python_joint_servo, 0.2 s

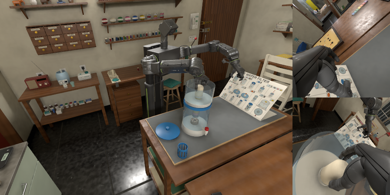R joints 107 40 -98 68 134 -80 -65, 571 -177 1112, 1 -1 -100, -5 100 -1, 58, tips 13 4 104, 20 74 105, 6 74 105, -8 34 55, -18 33 50. L joints 105 47 -101 88 82 -57 30, 631 211 1064, 0 -1 -100, -97 26 0, 34, tips 13 -7 93, 13 -71 93, 5 -37 62, -8 -34 56, -18 -33 50. Torso joints 723. Base. Camera 1044 -946 1570, -70 50 -52, 61 79 -7
right.servo_j([1.859, 0.694, -1.715, 1.194, 2.334, -1.400, -1.140])
right.gripper.move(0.058)
right.move_thumb(0.013, 0.004, 0.104)
right.move_index(0.020, 0.074, 0.105)
right.move_middle(0.006, 0.074, 0.105)
right.move_ring(-0.008, 0.034, 0.055)
right.move_little(-0.018, 0.033, 0.050)
left.servo_j([1.824, 0.816, -1.758, 1.529, 1.439, -0.994, 0.526])
left.gripper.move(0.034)
left.move_thumb(0.013, -0.007, 0.093)
left.move_index(0.013, -0.071, 0.093)
left.move_middle(0.005, -0.037, 0.062)
left.move_ring(-0.008, -0.034, 0.056)
left.move_little(-0.018, -0.033, 0.050)
torso.move(0.723)
base.move(0.000, 0.000, 0.000)

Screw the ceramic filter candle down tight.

right.servo_j([1.859, 0.693, -1.717, 1.193, 2.334, -1.402, -1.134])
right.gripper.move(0.051)
right.move_thumb(0.013, 0.009, 0.104)
right.move_index(0.020, 0.070, 0.105)
right.move_middle(0.006, 0.070, 0.105)
left.servo_j([1.824, 0.815, -1.758, 1.528, 1.439, -0.994, 0.525])
left.move_index(0.013, -0.072, 0.093)
left.move_ring(-0.008, -0.034, 0.055)
left.move_little(-0.018, -0.032, 0.050)
